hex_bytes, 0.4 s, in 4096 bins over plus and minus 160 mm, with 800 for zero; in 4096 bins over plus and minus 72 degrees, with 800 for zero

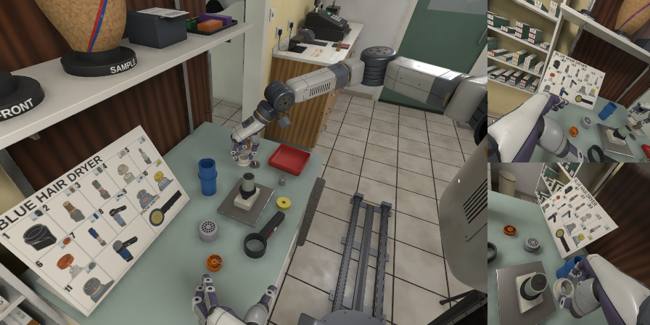R 16 519 648, 0 100 -1, -97 0 -24, 17, tips 15 25 124, 15 69 125, 7 45 63, -10 41 57, -22 41 51. L 5 455 201, 9 49 86, 99 0 -11, 96, tips 15 12 123, 21 -106 124, 4 -106 125, -13 -107 122, -28 -104 102. Base. Camera 688, 2 64 77, 100 -3 0

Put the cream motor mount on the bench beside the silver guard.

468856A39800800800FB9800800800800800800800800800800800800800800800800800800800800800000800800800800800800800800800800800800800800800800800800
